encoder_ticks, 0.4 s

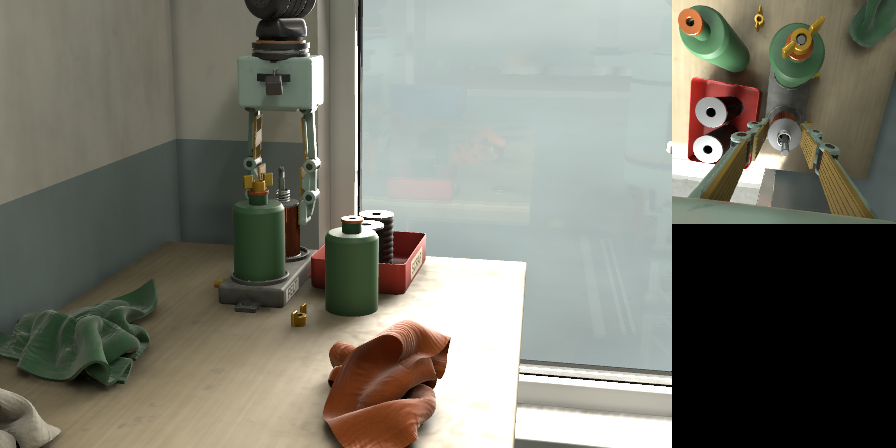R joints -62 56 88 0 36 62, 436 775 112, 0 0 -100, 1 100 0, 60. Torso joints 269. Base. Camera -934 375 436, 95 22 -24, 22 -98 0
1340,2683,3054,2053,2453,2757,60,269,0,0,2048

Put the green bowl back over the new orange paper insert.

1340,2672,3058,2053,2460,2757,100,269,0,0,2048
